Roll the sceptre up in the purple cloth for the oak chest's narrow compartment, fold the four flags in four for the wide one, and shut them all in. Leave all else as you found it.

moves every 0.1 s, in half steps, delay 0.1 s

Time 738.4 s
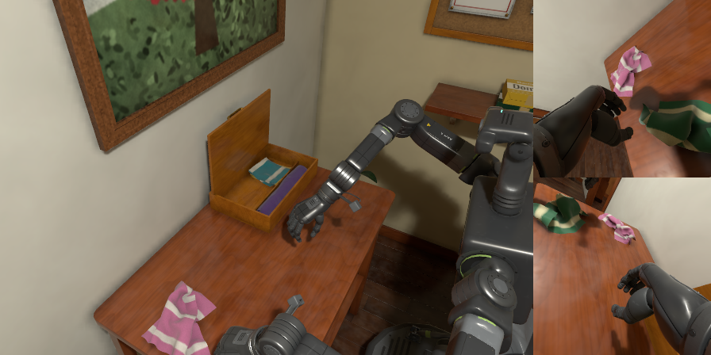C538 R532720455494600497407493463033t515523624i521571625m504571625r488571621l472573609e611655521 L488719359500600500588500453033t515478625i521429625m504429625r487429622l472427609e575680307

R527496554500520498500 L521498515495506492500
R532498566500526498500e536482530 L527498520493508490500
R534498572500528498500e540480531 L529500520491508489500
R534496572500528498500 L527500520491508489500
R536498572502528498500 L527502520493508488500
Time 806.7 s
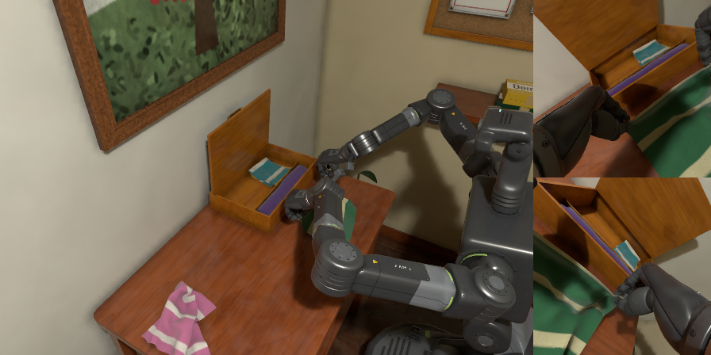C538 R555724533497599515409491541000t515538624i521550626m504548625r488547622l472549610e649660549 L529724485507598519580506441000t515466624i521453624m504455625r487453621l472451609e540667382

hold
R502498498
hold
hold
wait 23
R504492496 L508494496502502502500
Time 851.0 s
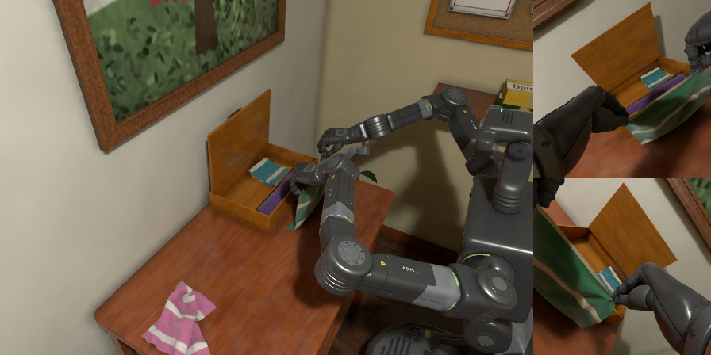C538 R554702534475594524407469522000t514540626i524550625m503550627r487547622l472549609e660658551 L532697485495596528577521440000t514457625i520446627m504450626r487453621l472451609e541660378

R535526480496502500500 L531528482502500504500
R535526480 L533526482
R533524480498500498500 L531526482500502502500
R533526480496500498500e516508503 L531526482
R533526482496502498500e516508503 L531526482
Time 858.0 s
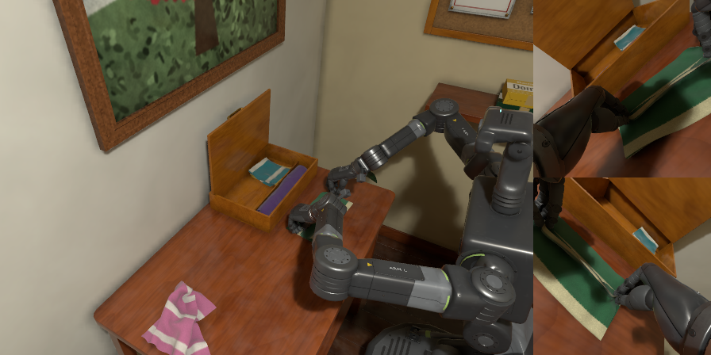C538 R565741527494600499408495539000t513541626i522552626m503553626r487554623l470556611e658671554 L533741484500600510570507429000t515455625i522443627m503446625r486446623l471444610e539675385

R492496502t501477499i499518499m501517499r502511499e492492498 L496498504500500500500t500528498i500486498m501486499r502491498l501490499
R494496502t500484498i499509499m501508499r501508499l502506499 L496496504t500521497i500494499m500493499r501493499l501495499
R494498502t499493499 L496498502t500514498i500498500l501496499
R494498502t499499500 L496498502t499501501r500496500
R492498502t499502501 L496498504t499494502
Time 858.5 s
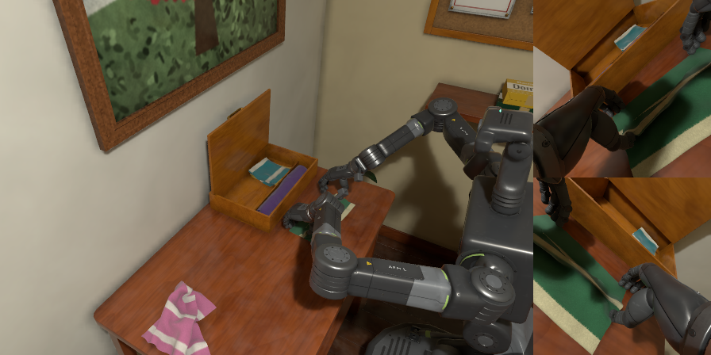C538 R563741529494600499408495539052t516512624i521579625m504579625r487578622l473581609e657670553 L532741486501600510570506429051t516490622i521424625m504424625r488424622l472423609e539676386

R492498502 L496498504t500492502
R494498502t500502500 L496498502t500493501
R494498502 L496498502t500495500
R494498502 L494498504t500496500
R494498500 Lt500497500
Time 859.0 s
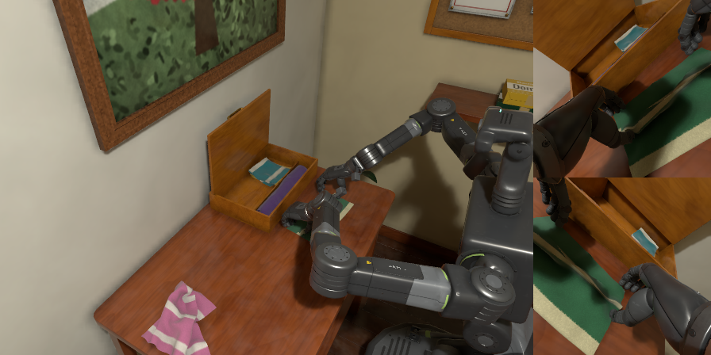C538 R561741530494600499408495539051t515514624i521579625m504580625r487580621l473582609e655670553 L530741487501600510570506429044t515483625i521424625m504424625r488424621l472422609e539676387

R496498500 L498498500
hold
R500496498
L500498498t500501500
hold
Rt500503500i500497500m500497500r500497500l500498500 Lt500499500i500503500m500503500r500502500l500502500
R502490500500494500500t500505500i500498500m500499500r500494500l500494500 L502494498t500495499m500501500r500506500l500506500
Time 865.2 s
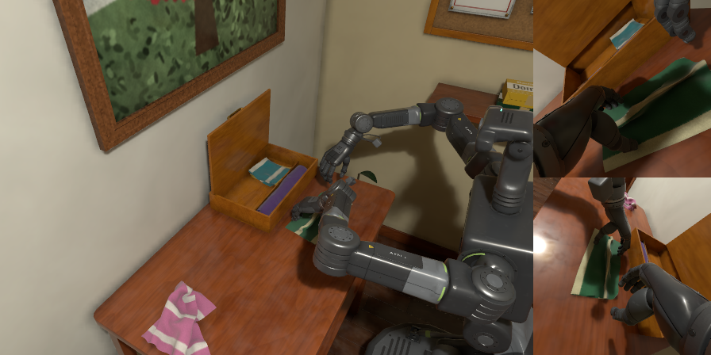C538 R566725533500600499417500444043t515518624i521576625m504576626r487577621l473579609e661670554 L540742493501600503579501438079t515500625i521407626m504407625r488406622l473406608e543674400

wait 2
R500498496500506500500t500506500i500496500m500495500r500495500l500496500 L500494498t500495500i500505500m500506500r500506500l500506502
R498500494500514500500 L500490496t500489500i500511500m500511500r500511500l500512502
R498504494500522500500i500496500m500495500r500495500 L500484496t500489500i500511500m500512500r500512500l500513501
R500506492500526500500t500504500i500496500m500496500r500495500l500496500 L500482496t500489500i500511500m500512500r500512500l500509499
R498508492500530502500i500496500l500496500 L500480496t500490500i500512500m500512500r500512500l500508499
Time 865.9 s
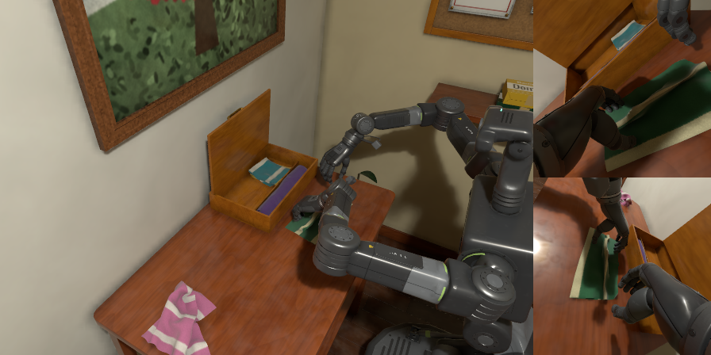C538 R566726533500600499412500452033t515523624i521573625m504571626r487572621l473575609e662670554 L540740493501600504579501438061t515492625i521416626m504416625r488416622l473418610e543673400

R496506492498530502500t500501500i500501500m500499500l500496500 L500482496t500490500i500512500m500512500r500512500
R496506492498530502500t501506499i500498500m500498500 L498484496t500490500i500507500m500505500r500505500l500505500
R498508492500530502500t500501500m500499500e502486498 L496484494502500502500t500491500i500506500m500505500r500505500l500505500
R499506490500530502500t500504499m500498499e496480496 L495486490t500497499i500504499
R497506488498532502500t500498500m500500499 L493488488502502500500t500499500i500503500m500502500r500502500l500502500
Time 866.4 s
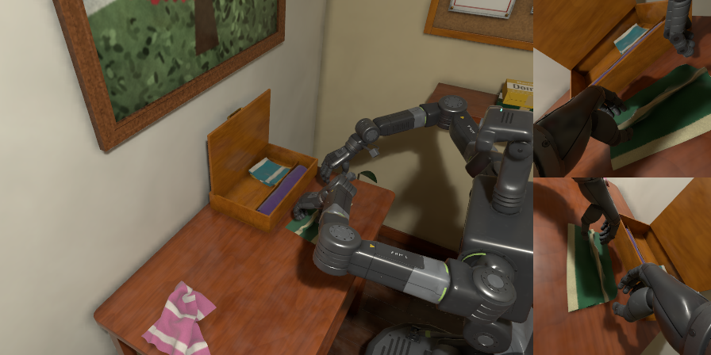C538 R565728531498600498403498478025t515528624i521569625m504568626r487568621l473571609e664667554 L540736493501600504579502438033t515478625i521430626m504429625r488429622l473427609e542672399

R497506488500532502500t500498500 L489492485502504500500t500498500i500502500r500501500
R499510490500530500500m500501500 L487496481502506500500t501490498i500505499m500502499
R497508490500530500500 L487496479504506500500t500499500i500501500m500501500
R497508488500530502500 L487496479t500501500i500498500
R497508486500532502500 L485496479502504500500t499504501
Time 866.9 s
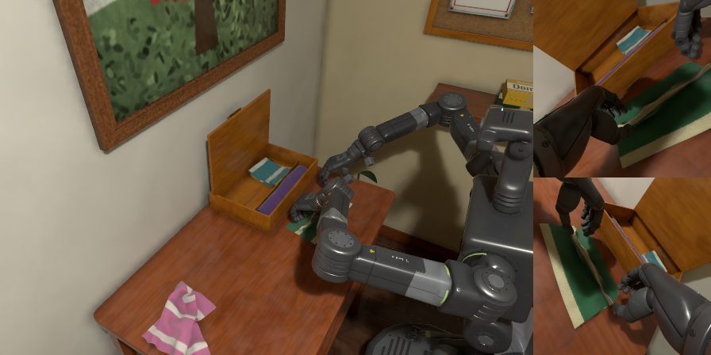C538 R564731529497600498400497505027t515526624i521568625m504568625r487568621l473571609e662664553 L537734489501600506576503436021t516471623i521436625m504433625r488431622l473429609e541671393

R497506488498532502500 L485496481502504500500e495496476
R497506488500530502500e478498497 L487496481504504500500e495496476
R497506488500528502500e474500494 L487496481504504500500
R497504490500524502500e476498495 L489496483502504500500
R498502492500518502500 L493496488
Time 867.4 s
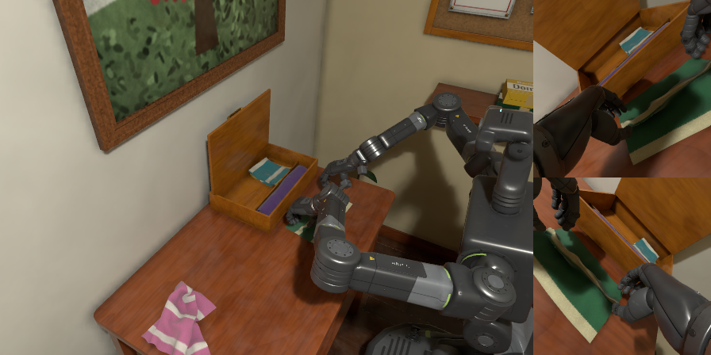C538 R563733526495600499406495533027t515526624i521568625m504568625r487568621l473571609e657665553 L533734485501600509574505433027t515475624i521432625m504432625r488431622l473429609e540671386

R500500496500510502500 L496498492500502500500
hold
L500498498
hold
R500500498
R502506498 L502504498
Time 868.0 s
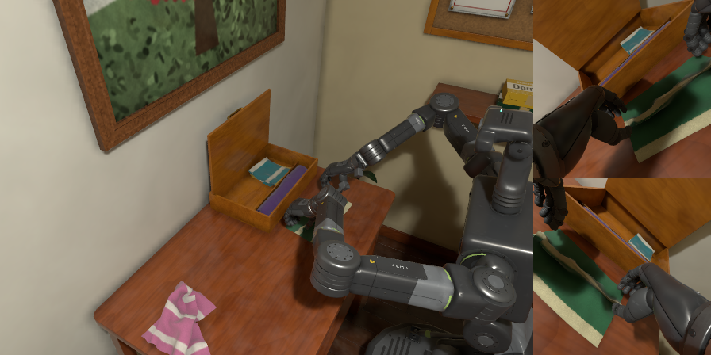C538 R562734526493600499409494541027t515526624i521568625m504568625r487568621l473571609e656665552 L532734483501600509573505432027t515475624i521432625m504432625r488431622l473429609e540671384

R502512496 L500512498
R502520498 L500520500
R502526498 L500526500
R502524498 L500524500
R502516498 L500516500
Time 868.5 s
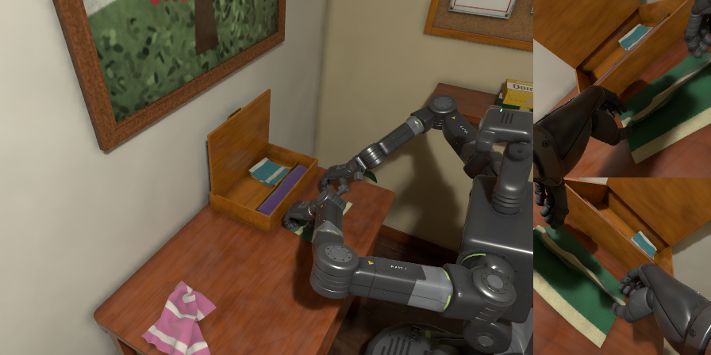C538 R562739526493600499409494541027t515526624i521568625m504568625r487568621l473571609e655667553 L532738484501600508573505432027t515475624i521432625m504432625r488431622l473429609e539674385

L500506498
R502500498
hold
hold
Rt500504500i500496500m500496500r500495500l500495500 Lt500495500i500505500m500505500r500505500l500505500
hold
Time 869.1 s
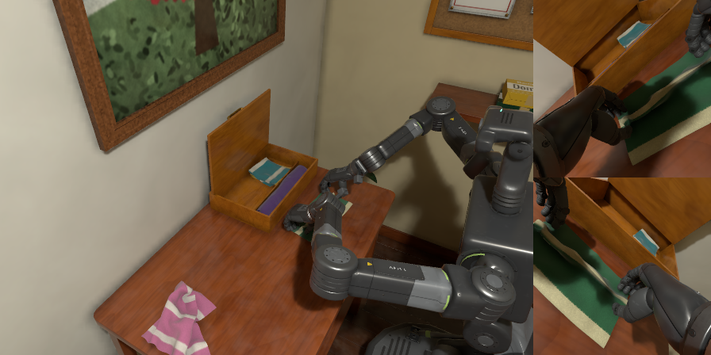C538 R563741526493600499409494541027t515526624i521568625m504568625r487568621l473571609e655668553 L532741484501600509573505432027t515475624i521432625m504432625r488431622l473429609e539675385

Ri500496500r500495500l500495500 Lt500495500m500505500r500505500l500505500
Rt500503500i500496500m500496500r500495500l500494500 Lt500496500i500505500m500505500r500505500l500505500
Rt500503500i500496500m500496500r500495500l500494500 Lt500496500i500505500m500505500r500505500l500505500
Rt500503500i500496500r500495500l500494500 Lt500496500i500505500m500505500r500505500l500505500
Rt500503500i500495500m500496500r500495500l500494500 Lt500496500i500505500m500505500r500505500l500505500
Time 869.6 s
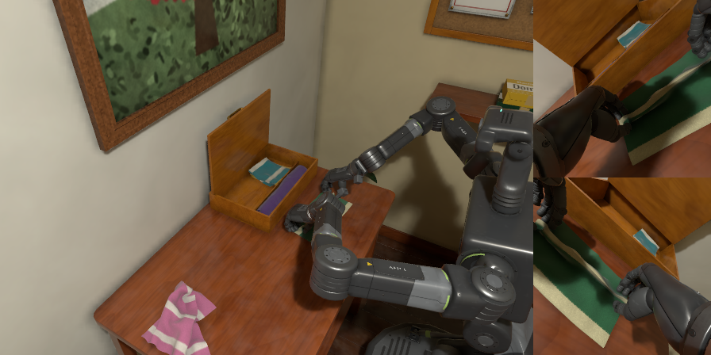C538 R563741526493600499409494541016t515531624i521562625m504562625r487561622l472562610e655668553 L531741484501600509573505432013t515468624i521439625m504440625r488439622l473437609e539675385

Rt500503500i500496500m500496500r500495500l500494500 Lt500496500i500505500m500505500r500505500l500505500
Rt500504500i500495500r500495500l500494500 Lt500495500i500505500m500505500r500505500l500505500
Rt500504500i500495500m500496500r500495500l500494500 Lt500495500i500506500m500506500r500505500l500505500
Rt500504500i500495500m500496500r500495500l500494500 Lt500495500i500506500m500506500r500505500l500505500
Rt500504500i500495500m500496500r500495500 Lt500495500i500506499m500506500r500506500l500505500
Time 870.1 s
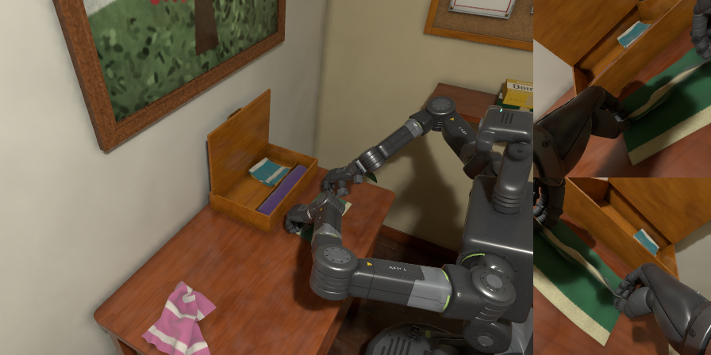C538 R563741526493600499409494541005t515536624i521555625m504556625r487553622l472553610e655668553 L531741484501600509573505432000t515462625i521446626m504448626r488446622l472445609e539675385

Rt500504500i500495499m500496500r500495500 Lt500492499i500507498r500505500l500505500
Rt500504500i500494499m500496500 Lt500493499i500504499m501502499
Rt500506500m500495500 Lt501487496i499508497m501504497
Rm500494500 Lt502481493i498511496m501506496
Rt500507498m500498499 Lt502477491i498513495m501508496
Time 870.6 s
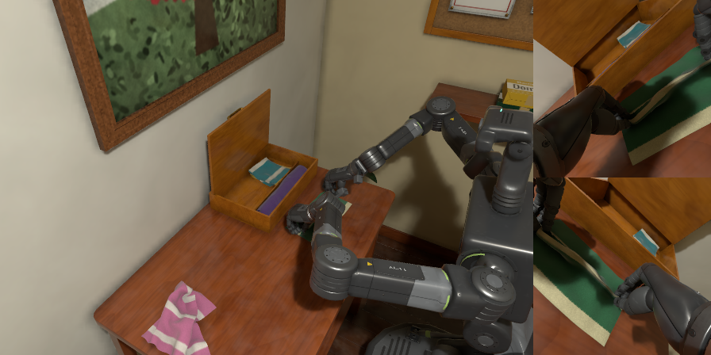C538 R563741526493600499409494541000t515537625i521552626m504552626r487547622l472549610e655668553 L531741484501600509573505432000t514462626i522449626m504450627r488453622l472451609e539675385

Rt501514495i499492497m500496497
Rt501521492i499488495m500494496
Rt501523492i498487495
Rt501522492i498487495
Rm501495498
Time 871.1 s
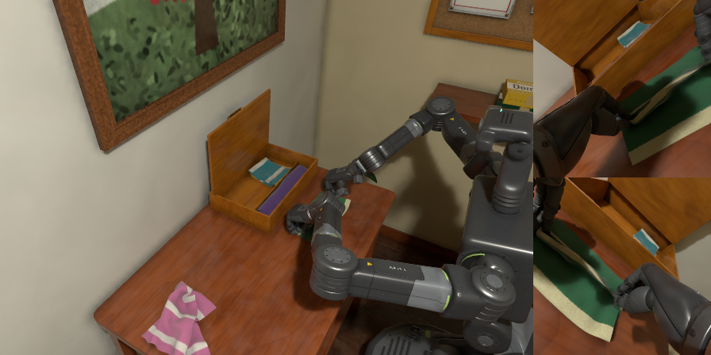C538 R563741526493600499409494541000t516540625i522552626m503549625r487547622l472549610e654668553 L531741484501600509573505432000t514462626i522450626m505451626r488453622l472451609e539675385

hold
hold
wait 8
R502488498502498498500 L504486496502500498500
R504476496502496496500 L508474495502500496500
R508460493504494496500 L515456491502500496500
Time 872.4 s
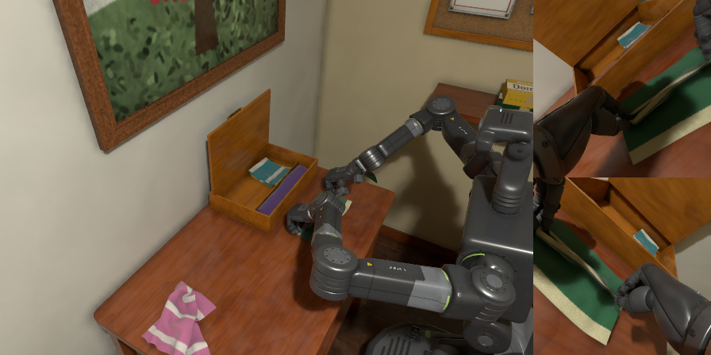C538 R563740526494600499408495540000t515540625i520551626m504549625r487547622l472549610e655668553 L532739483502600509573505432000t514462626i522450626m505451626r488453622l472451609e539675385

R515452491504492496500e512470497 L521446489502500494500e503468486
R519450489504492494500 L525444487502498494500
R521450489504492494500 L527446486502496494500
R523452487502492496500 L529448484502496494500
R525452487502492496500 L529448482502498494500
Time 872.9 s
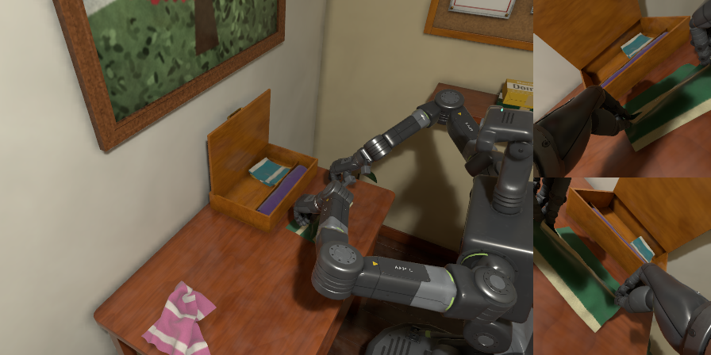C538 R567728524498600503406497533000t515540625i520551626m504549625r487547622l472549610e658661552 L538726481506599512575503433000t514462626i522450626m505451626r488453622l472451609e540668381

R525452487502494496500 L529448482502498494500
R525456487504494496500 L529450482500496494500e507468488
R521462487502494496500e514480495 L525458486500496494500
R515472491 L519470489
R506484494500498498500 L508484495
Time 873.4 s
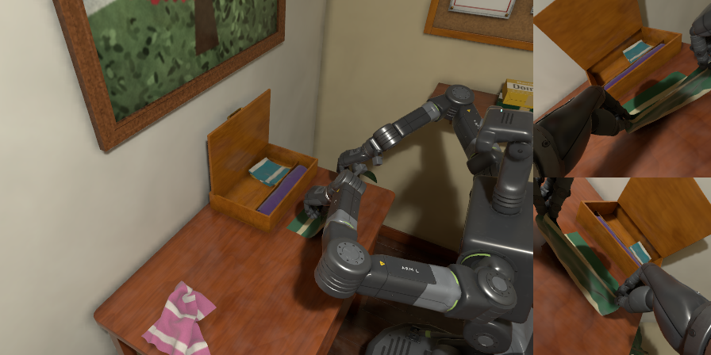C538 R573717521501600505404500528000t515540625i520551626m504549625r487547622l472549610e664657552 L545714477511599513576500436000t514462626i522450626m505451626r488453622l472451609e541661377

hold
hold
hold
hold
R506488496 L508488495
R512478493502498498500 L514478493500500498500
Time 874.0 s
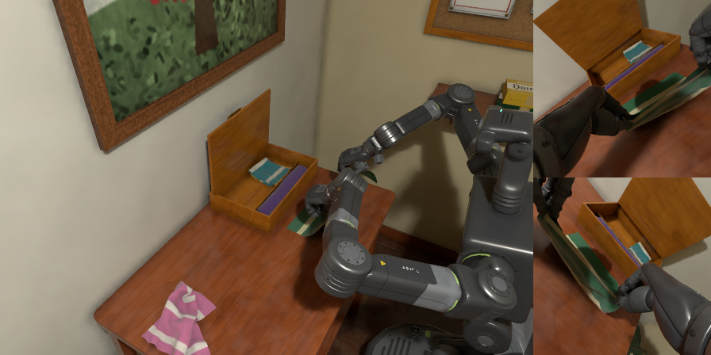C538 R574716521502600505404500527000t515540625i520551626m504549625r487547622l472549610e665656551 L546713477511599513576500436000t514462626i522450626m505451626r488453622l472451609e541660377

R519466491502498496500 L521466489498500496500
R521460487502496494500 L525458486
R523456487502496494500 L527454484496500498500
R525454486502496494500 L527454486496500496500
R525456487500496494500 L529454486496500496500
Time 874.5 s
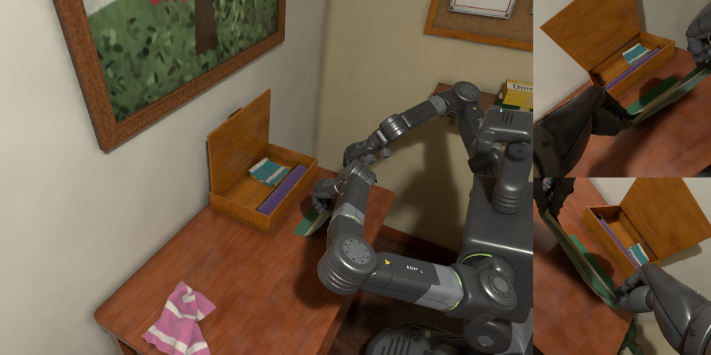C538 R578708519505600506403503525000t515540625i520551626m504549625r487547622l472549610e668653550 L551705474513598511576497436000t514462626i522450626m505451626r488453622l472451609e543656375

R523456487500496494500e514480493 L529454486498500496500
R523456487502496494500e513478491 L529454486496500496500e510468497
R525456486502496494500e510482493 L529454484496500496500
R529460484500496494500e514486495 L533458482496500496500
R533464482500498494500 L535464480496500496500
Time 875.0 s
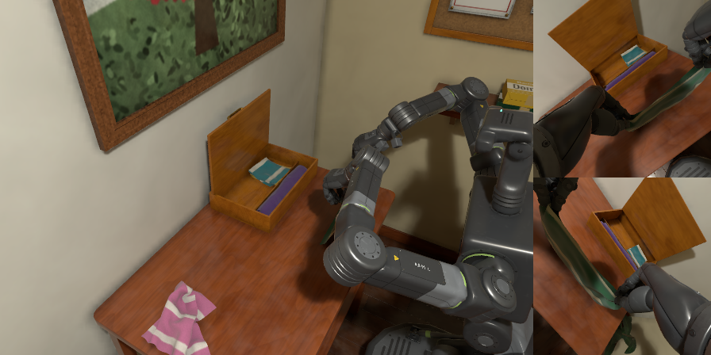C538 R585697516509599508403507522000t515540625i520551626m504549625r487547622l472549610e672649549 L558693471517598509576492436000t514462626i522450626m505451626r488453622l472451609e545648374

R535468480500500492500 L539468480496500494500
R537472480498500492500 L541474478494500494500
R537474478498500492500 L542476476494500494500
R537476478498500492500 L542476476494500494500
R531482482498500494500 L535480480
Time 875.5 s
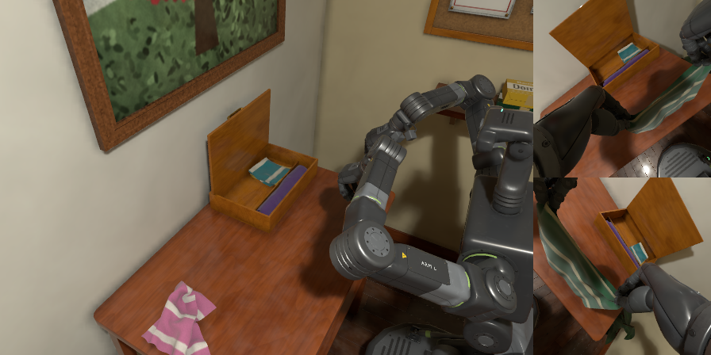C538 R594689512515599507403514521000t515540625i520551626m504549625r487547622l472549610e676646548 L569685466522598505576486437000t514462626i522450626m505451626r488453622l472451609e548643374

R523486485498500496500 L525486486496502496500
R513490491 L512492493
R504496496500500498500 L504496496
hold
hold
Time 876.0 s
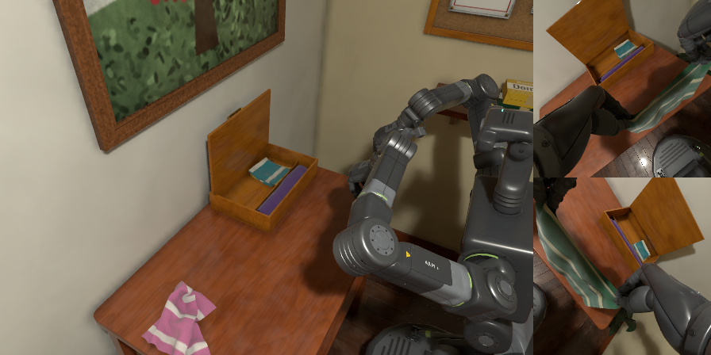C538 R599686509519598506404517521000t515540625i520551626m504549625r487547622l472549610e677645547 L574682463525597502575482436000t514462626i522450626m505451626r488453622l472451609e549642374

hold
hold
hold
hold
hold
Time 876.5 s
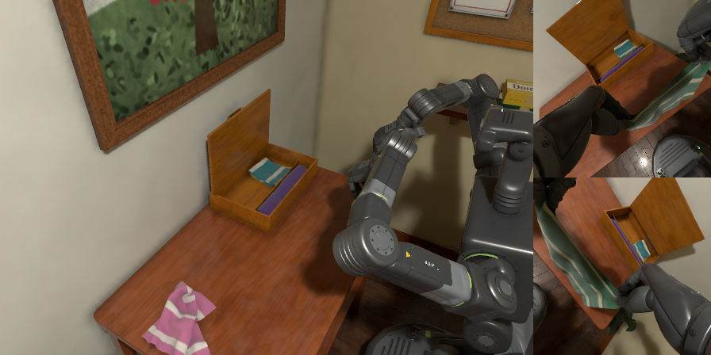C538 R599686509519598506404517521000t515540625i520551626m504549625r487547622l472549610e677645547 L574682463525597502575482436000t514462626i522450626m505451626r488453622l472451609e549641374

hold
hold
hold
hold
hold
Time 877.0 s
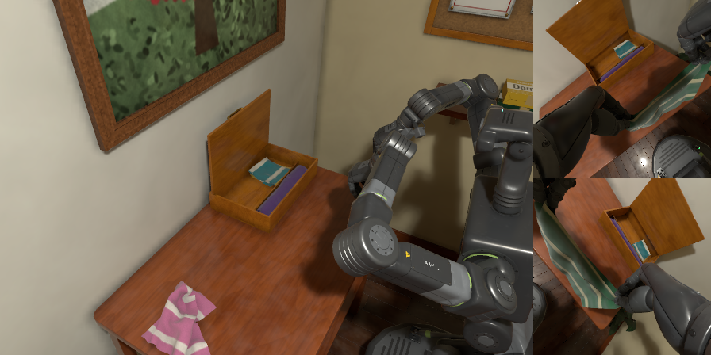C538 R599686509519598506404517521000t515540625i520551626m504549625r487547622l472549610e677645547 L574682463525597502575482436000t514462626i522450626m505451626r488453622l472451609e549642374

hold
hold
hold
hold
hold
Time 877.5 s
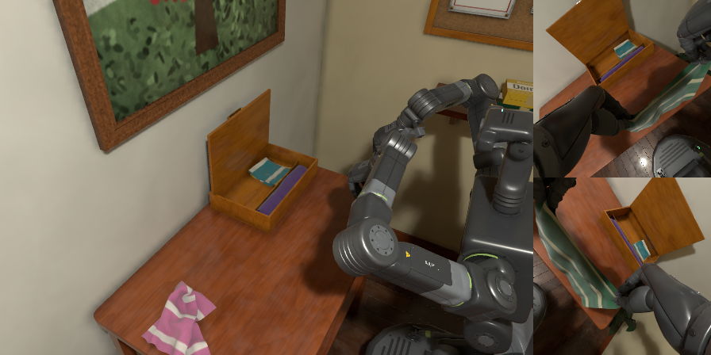C538 R599686509519598506404517521000t515540625i520551626m504549625r487547622l472549610e677645547 L574682463525597502575482436000t514462626i522450626m505451626r488453622l472451609e549642374

hold
hold
hold
hold
hold
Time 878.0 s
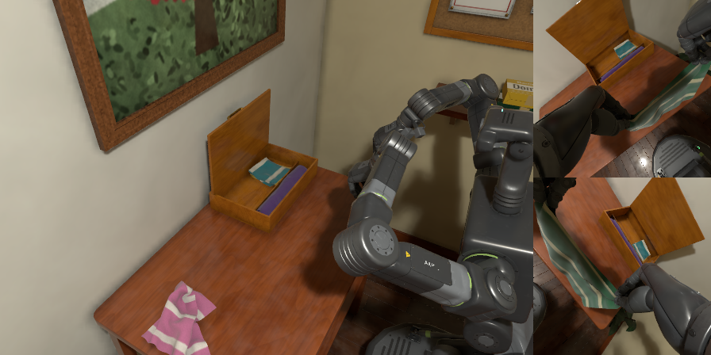C538 R599686509519598506404517521000t515540625i520551626m504549625r487547622l472549610e677645547 L574682463525597502575482436000t514462626i522450626m505451626r488453622l472451609e549642374

hold
hold
R498504500 L500506498502500502500
R494512502502500502500 L498518498
R490520503502500504500 L496530500504500502500
R486526505502500506500 L492536502504500504500
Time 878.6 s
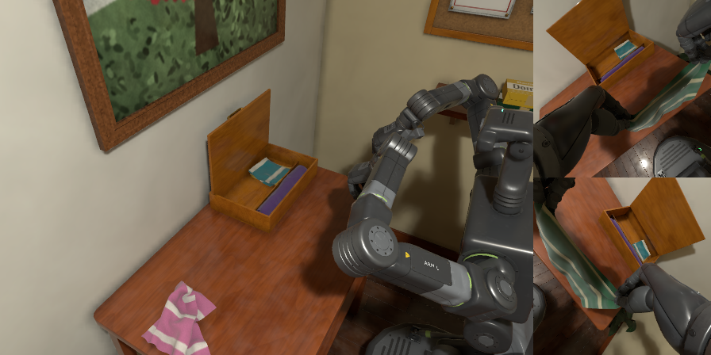C538 R598688510518598507404517521000t515540625i520551626m504549625r487547622l472549610e677646547 L574684463524597503575483436000t514462626i522450626m505451626r488453622l472451609e549642373

R479526509502500508500 L484534507506500506500e494510496
R475524513502500508500 L477530511506498506500e494512500
R473522514501500510500 L471526512506498506500e492516500
R471524514501500510500 L469526514505500508500
R471524514503502510500 L469524514507500508500
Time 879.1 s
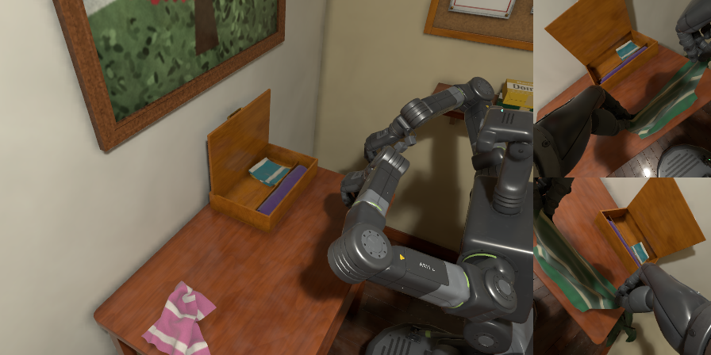C538 R592695513512599508403510521000t515540625i520551626m504549625r487547622l472549610e675649549 L569693466519598507576490436000t514462626i522450626m505451626r488453622l472451609e546646373

R473524512504504508500 L471524512508500506500
R475524511504504508500 L471524512506500506500
R473526512501504510500 L471528512505500508500
R473526514501504510500 L471528514505500508500
R473526514501502510500 L471528514506500506500
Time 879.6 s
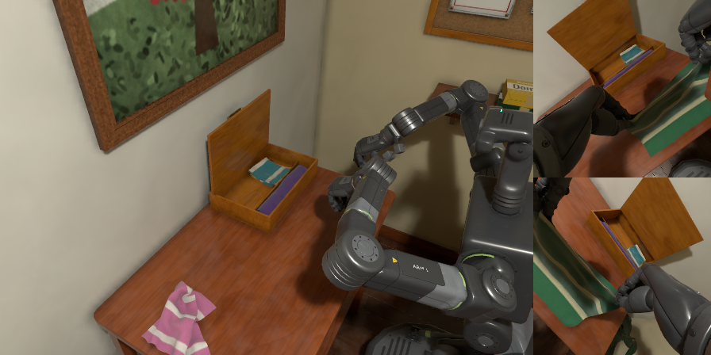C538 R584702517504599510403502524000t515540625i520551626m504549625r487547622l472549610e672653550 L560701470512598512577498436000t514462626i522450626m505451626r488453622l472451609e544651374

R473526514502502508500 L471524514506500506500
R473526514500502508500 L471526512505500508500e494516506
R473526512499502510500 L471526512505500508500e494512506
R473526512499502510500 L473526512505500508500
R473526514499504510500 L471528512506498506500
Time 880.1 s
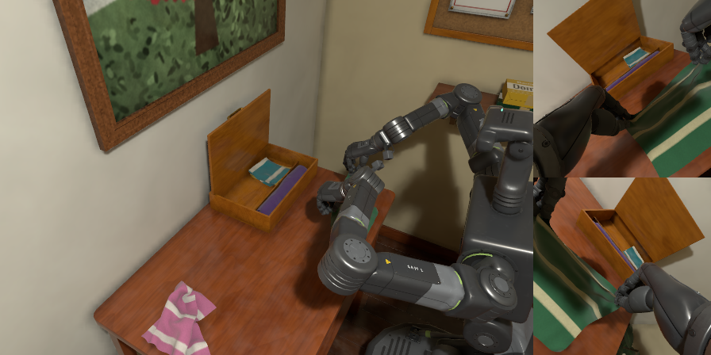C538 R576710521496599510404494526000t515540625i520551626m504549625r487547622l472549610e669656552 L552708475506598516576506436000t514462626i522450626m505451626r488453622l472451609e542656375

R471524514501504510500e486510503 L469526514506498506500
R473526514501502510500e486508501 L471528514504500508500
R473526514500502508500 L471526512505500508500
R473528514500502508500 L471528512505500508500
R471526512499502510500 L471526514505500508500
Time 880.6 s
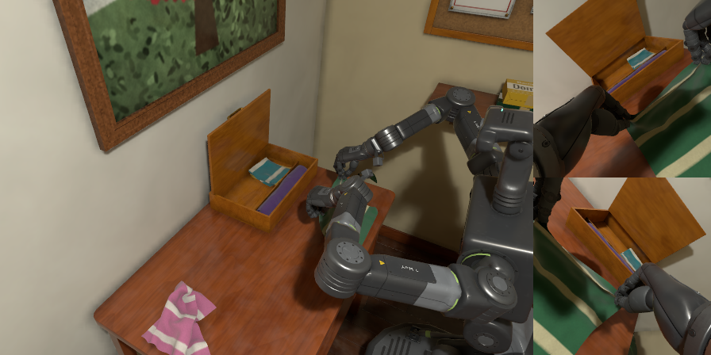C538 R569717526489599510405487528000t515539625i520551626m504549625r487547622l472549610e666660553 L544716479500598520576513436000t514462626i522450626m505451626r488453622l472451609e541662377

R473526514499502510500 L471526514504500508500
R475526514501504510500 L473528512504500506500
R475528513501504512500 L475530511505500508500
R475530511501502512500 L475532511505498510500
R479532511499502512500 L477532511507498512500e497524512
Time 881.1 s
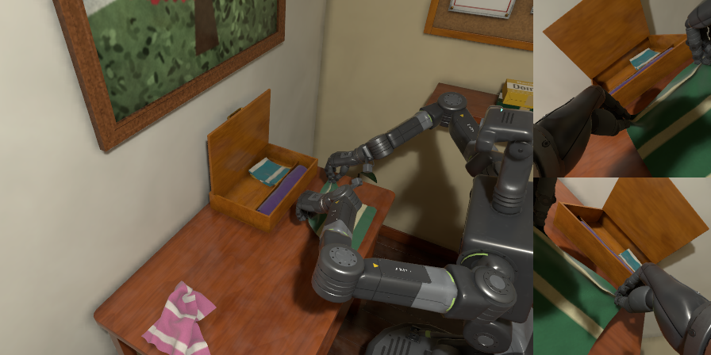C538 R561725530481598510407478531000t515539625i520551626m504549625r487547622l472549610e662665553 L536724483493597524575521437000t514462626i522450626m505451626r488453622l472451609e539669379

R481534511499504514500 L479536509505498512500
R485536509499504512500 L486538505503500510500
R490536505500502508500 L490538505502500508500
R494528502500500506500e490516499 L494532502502498506500
R500520498 L500524498500498504500
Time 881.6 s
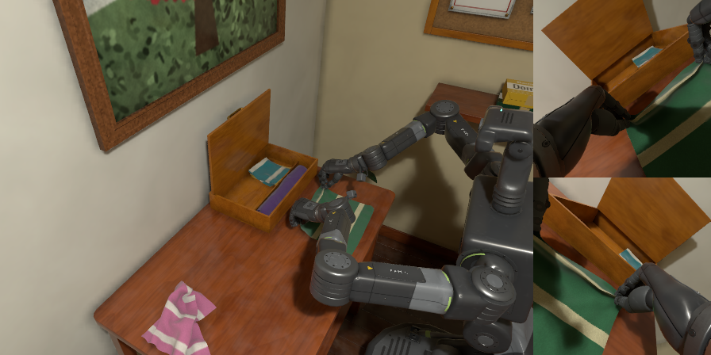C538 R556735533472595510410470533000t515539625i520551626m504549625r487547622l472549610e659673554 L531734486484595527573530438000t514462626i522450626m505451626r488453622l472451609e539676382

R502508498 L500510496
hold
hold
R500498498
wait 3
R500496496
hold
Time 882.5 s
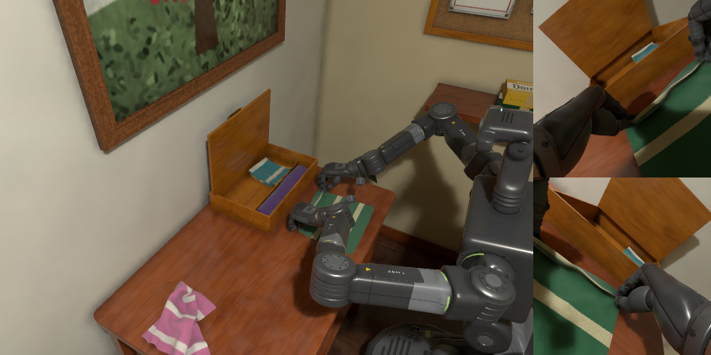C538 R555738533470595509411469533000t515539625i520551626m504549625r487547622l472549610e659675554 L530737486482595527573531439000t514462626i522450626m505451626r488453622l472451609e539678383

hold
R500498498
L502498498
R500498498498500498500 L500498500498500498500
R498500500496500496500 L498500500496502496500
R494502502496502492500 L496502502494502494500
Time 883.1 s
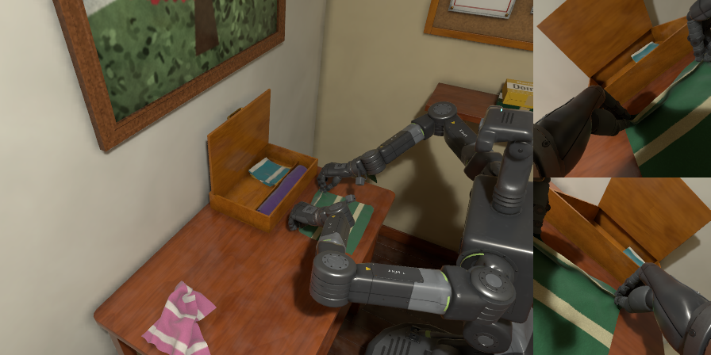C538 R555738533471595509411470533000t515539625i520551626m504549625r487547622l472549610e659674554 L530737486483595526573530438000t514462626i522450626m505451626r488453622l472451609e539678383

R492506502495504486500 L494506504491504491500
R492506504495504484500 L492506505487504489500
R494506504493504484500 L492506504487504489500e505476522
R494506502493504484500 L492506504487504489500e505480520
R494504502493502484500 L494506504487506489500
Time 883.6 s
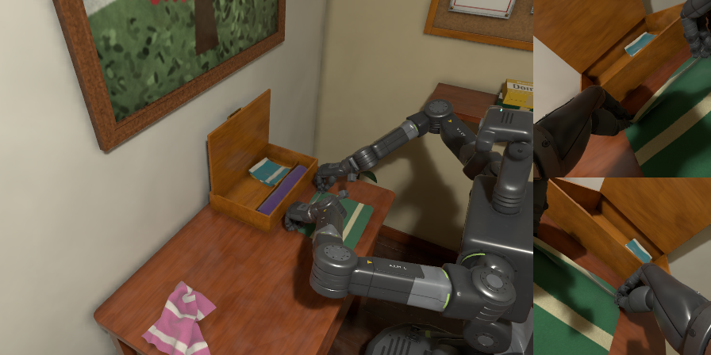C538 R554741534484599504409484537000t515539625i520551626m504549625r487547622l472549610e653671553 L528740487492598516573517434000t514462626i522450626m505451626r488453622l472451609e539675386

R494504502493502486500 L496506502489504489500
R496502500495502490500 L498504500491502491500
R498502500496500494500 L498502500494502494500
R500502500498500498500
hold
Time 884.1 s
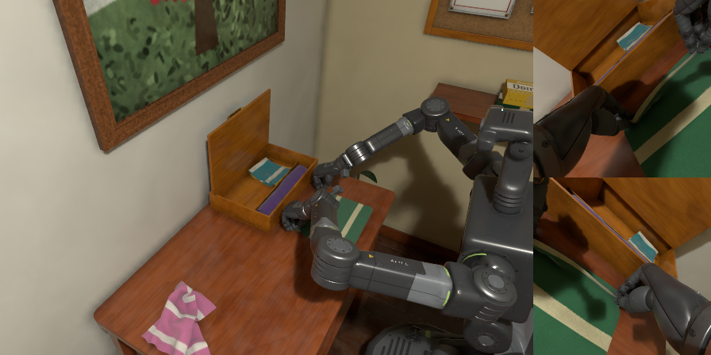C538 R553741534494600499408495539000t515540625i520551626m504549626r487547622l472549610e649668551 L528741488500600508572505430000t514462626i522450626m505451626r488453622l472451609e540673390

hold
Rt502518493i500489496m501497498r500502500l500502500 L498502498t503480493i498510496m500505497r500498500l500498500
R500502500t501506497i501501500m500505500r500508500l499508500 L498502500t502492496i499497500m499496499r499492500l499492501
R498502500t500493499i500511500m500512500r500515500l499514500 L496502502t501506498i499488500m499490498r500485500l499485501
R496502500t500489499i499515500m500516500r500517500l500515500 L496502502t501511499m499484500r500483500l500485500
R496500500t500486500i499511498m500513500r500512500 L496500502t501513500i499484499m500485500
